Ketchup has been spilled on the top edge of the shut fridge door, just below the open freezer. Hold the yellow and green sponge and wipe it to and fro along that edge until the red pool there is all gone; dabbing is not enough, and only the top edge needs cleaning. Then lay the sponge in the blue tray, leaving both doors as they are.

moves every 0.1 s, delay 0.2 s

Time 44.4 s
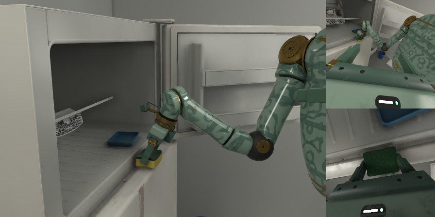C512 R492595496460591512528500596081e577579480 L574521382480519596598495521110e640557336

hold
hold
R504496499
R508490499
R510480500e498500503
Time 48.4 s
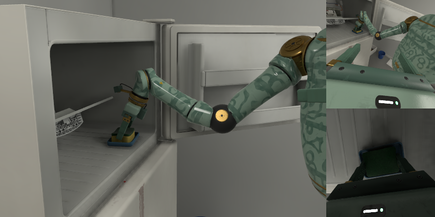C512 R468584522459591506515500599081e551560491 L574521382480519596598495521110e640557336

hold
hold
hold
R500499500
R501495500
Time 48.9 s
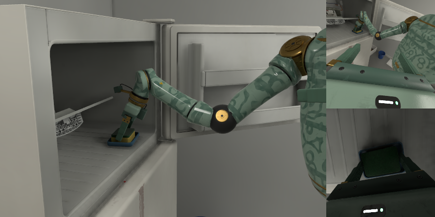C512 R468584522459591506515500599096e551560491 L574521382480519596598495521110e640557336

R503489500500500500508
R505482500
R508476499500500500514
R515473494
R524474488500499500500
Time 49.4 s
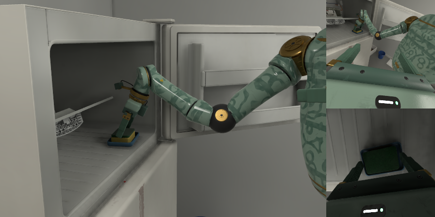C512 R469580522459591506515500599104e550560491 L574521382480519596598495521110e640557336

R532481483e512514495
R536487479500499500500e515514485
R534490480500498500500e513504467
R530492482e510493456
R521495486e507490463
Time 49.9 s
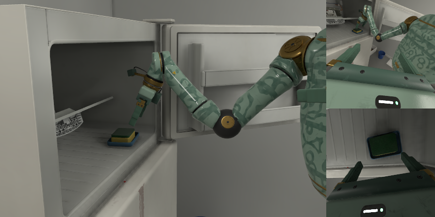C512 R482568515457590506514500599110e555564487 L574521382480519596598495521110e640557336

R513498492e504491476
R507500497
hold
hold
hold
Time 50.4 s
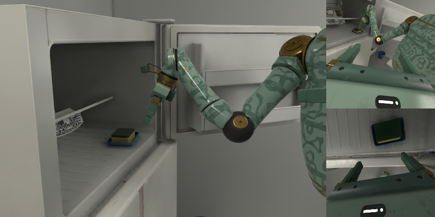C512 R492566508457590505512500599110e558561471 L574521382480519596598495521110e640557336

hold
R500499500
hold
hold
hold
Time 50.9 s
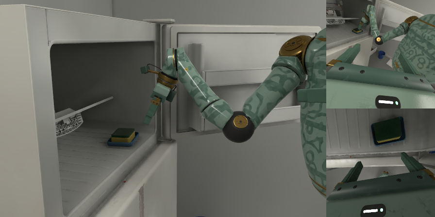C512 R492566508458591505512500599110e558561471 L574521382480519596598495521110e640557336

hold
hold
hold
hold
hold
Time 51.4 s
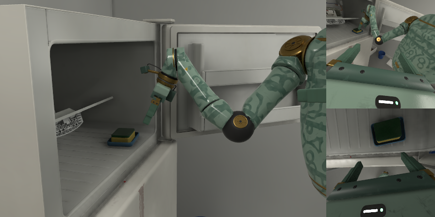C512 R492566509458591505512500599110e558561471 L574521382480519596598495521110e640557336

hold
hold
hold
hold
hold
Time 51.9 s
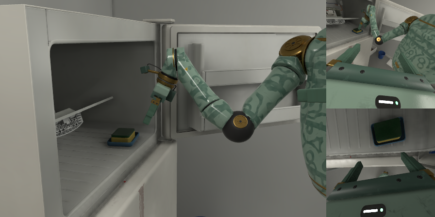C512 R492566509458591505512500599110e558561471 L574521382480519596598495521110e640557336

done
